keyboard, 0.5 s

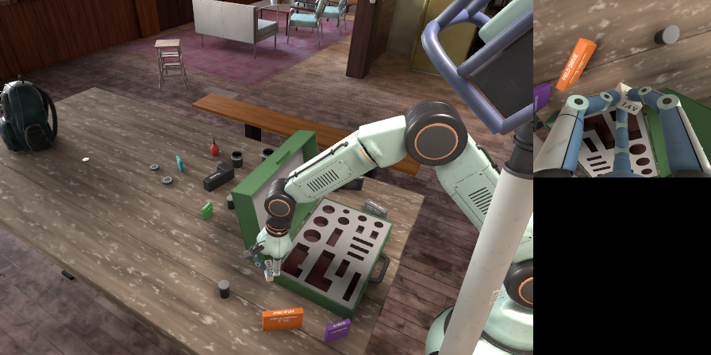R 20 780 617, -9 100 -2, -21 0 98, 16, tips 0 -13 145, 15 9 146, -16 8 146. Base. Camera 921, 1 60 80, 100 -1 0

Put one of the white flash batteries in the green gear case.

> d103 r23 w82 i1 e11 x14 thumb 0 -1 1 index -1 0 -1 middle 1 1 0
